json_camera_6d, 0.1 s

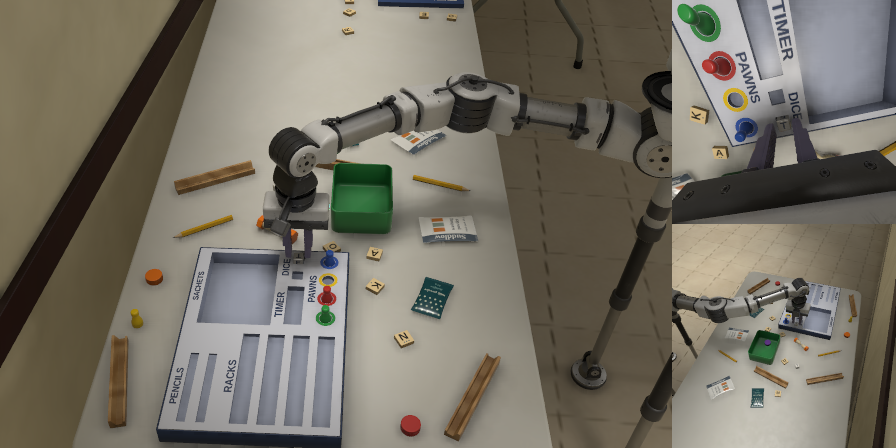R -69 47 1399, 0 73 69, -100 -3 3, 24. Base. Camera 1056, 1 -73 -69
{"arm": {"position": [-0.069, 0.047, 1.399], "rotation": [-0.044, 0.685, -0.727, -0.999, -0.033, 0.029], "gripper": 0.024}, "base": [0.000, 0.000, 0.000]}

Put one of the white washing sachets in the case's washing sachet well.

{"arm": {"position": [-0.051, 0.023, 1.385], "rotation": [-0.119, 0.680, -0.723, -0.993, -0.085, 0.084], "gripper": 0.024}, "base": [0.000, 0.000, 0.000]}
